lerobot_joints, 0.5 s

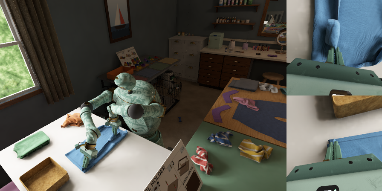R joints 118 -3 -101 64 97 -85 96, 707 47 33, 53 -1 -85, 0 -100 1, 3. L joints 141 8 -105 124 127 -81 133, 390 -5 35, 13 1 -99, 0 -100 -1, 4. Torso joints 136. Base. Camera 1036 811 920, -69 -54 -49, -59 80 -6
{"right_j1.pos": 118.1, "right_j2.pos": -2.6, "right_j3.pos": -101.0, "right_j4.pos": 63.7, "right_j5.pos": 96.8, "right_j6.pos": -85.2, "right_j7.pos": 95.8, "right_grip.pos": 3, "left_j1.pos": 140.6, "left_j2.pos": 8.0, "left_j3.pos": -105.1, "left_j4.pos": 123.6, "left_j5.pos": 127.4, "left_j6.pos": -81.3, "left_j7.pos": 133.2, "left_grip.pos": 4, "t1.pos": 136.4, "forward.pos": 0.0, "left.pos": 0.0, "turn_left.pos": 0.0}

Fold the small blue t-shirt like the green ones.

{"right_j1.pos": 118.0, "right_j2.pos": -2.4, "right_j3.pos": -101.1, "right_j4.pos": 64.0, "right_j5.pos": 96.6, "right_j6.pos": -85.1, "right_j7.pos": 95.9, "right_grip.pos": 2, "left_j1.pos": 140.3, "left_j2.pos": 7.3, "left_j3.pos": -105.5, "left_j4.pos": 123.4, "left_j5.pos": 126.5, "left_j6.pos": -81.1, "left_j7.pos": 133.7, "left_grip.pos": 3, "t1.pos": 136.5, "forward.pos": 0.1, "left.pos": 0.2, "turn_left.pos": 0.0}
